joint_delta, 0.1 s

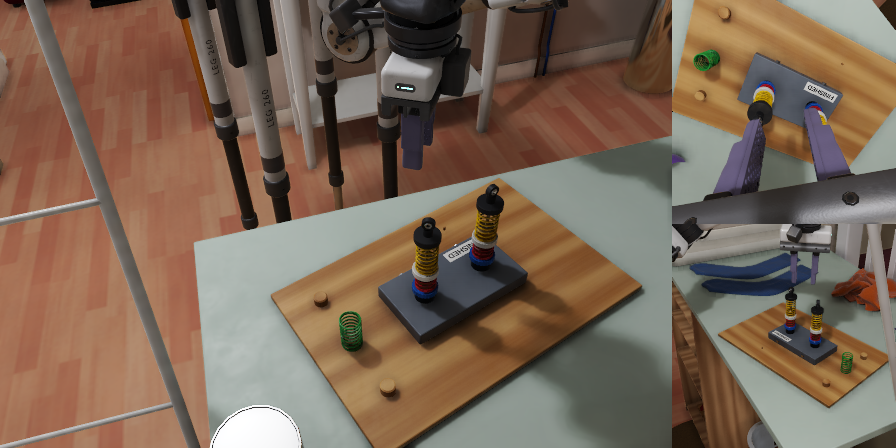R joints -25 113 66 93 63 111 67, 648 -207 240, 0 0 -100, -58 82 0, 34. Torso joints 635. Base. Camera 1026 -535 624, -61 35 -71, 56 83 -8

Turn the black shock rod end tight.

done
